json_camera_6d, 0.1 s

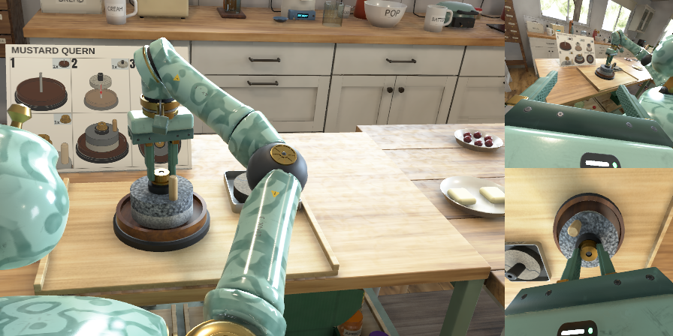R -172 8 983, -7 89 46, -92 12 -36, 29. L -567 78 477, 37 -34 86, 92 26 -29, 110. Base. Camera 1457, 6 -89 -46
{"right": {"position": [-0.172, 0.008, 0.983], "rotation": [0.378, 0.448, -0.810, -0.923, 0.120, -0.365], "gripper": 0.029}, "left": {"position": [-0.567, 0.078, 0.477], "rotation": [0.128, -0.903, -0.409, 0.920, 0.262, -0.292], "gripper": 0.110}, "base": [0.000, 0.000, 0.000]}

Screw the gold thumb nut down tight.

{"right": {"position": [-0.171, 0.008, 0.983], "rotation": [0.387, 0.441, -0.810, -0.920, 0.119, -0.375], "gripper": 0.042}, "left": {"position": [-0.566, 0.078, 0.476], "rotation": [0.128, -0.903, -0.410, 0.920, 0.263, -0.291], "gripper": 0.110}, "base": [0.000, 0.000, 0.000]}
